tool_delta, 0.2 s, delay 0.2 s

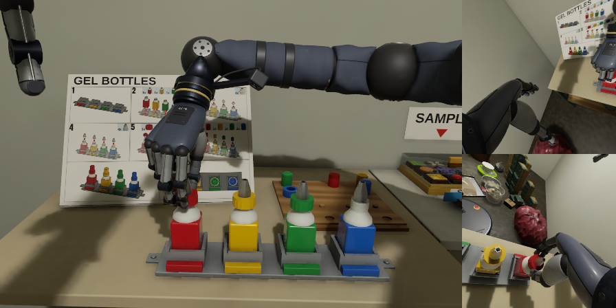R -66 230 508, 0 100 0, -34 1 -94, 29, tips 15 24 124, 23 69 126, 7 68 125, -10 40 62, -21 39 56. L -179 28 285, 0 100 0, 75 0 -66, 96, tips 15 12 123, 21 -106 124, 4 -106 125, -13 -107 122, -28 -104 102. Base. Camera 351, 1 31 95, 100 -2 0

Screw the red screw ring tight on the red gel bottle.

R500502500499501582484t503517496i499491498m499492497r500500496l500500497 L500500500 B500500500
